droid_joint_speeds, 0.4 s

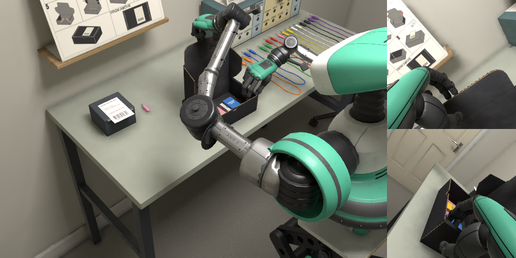R joints 46 40 -28 86 102 -78 -69, 530 -144 907, 9 37 -93, 1 93 37, 32, tips 15 24 125, 23 70 126, 6 70 125, -10 40 66, -21 39 59. L joints 95 11 -64 77 36 -86 54, 653 -27 1116, 26 0 -96, -96 2 -26, 30, tips 15 -24 124, 24 -69 125, 6 -69 126, -10 -40 66, -22 -39 60. Torso joints 230. Base. Camera -269 771 1862, 57 -46 -68, -63 -78 0

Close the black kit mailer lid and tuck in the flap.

[0.00, 0.00, 0.00, 0.00, 0.00, 0.00, 0.00, 0.84, 0.000, 0.016, 0.000, 0.000, -0.024, 0.000, 0.000, -0.017, 0.000, 0.000, 0.000, 0.000, 0.000, 0.000, 0.000, 0.00, 0.00, 0.00, 0.00, 0.00, 0.00, 0.00, 0.84, 0.000, -0.016, 0.000, 0.000, 0.016, -0.001, 0.000, 0.021, 0.000, 0.000, 0.000, 0.000, 0.000, 0.000, 0.000, 0.000, 0.000, 0.000, 0.000]
